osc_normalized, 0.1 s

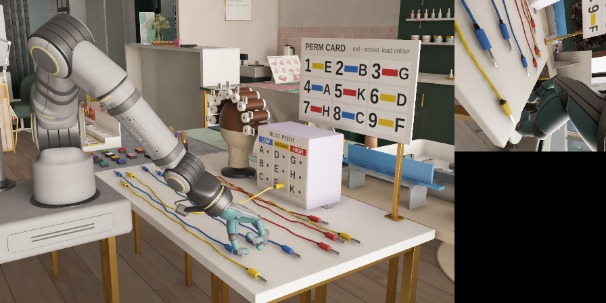R 328 -345 50, 3 -47 -88, 100 0 3, 11, tips 15 23 90, 14 56 92, 5 37 62. Base. Camera -204 -1055 486, 53 81 -25, 83 -55 0

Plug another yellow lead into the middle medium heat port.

[-0.002, 0.002, -0.056, 0.000, -0.001, 0.007, 0.73, 0.000, 0.000, 0.000, 0.000, 0.000, 0.000, 0.000, 0.000, 0.000, 0.000, 0.000, 0.000]
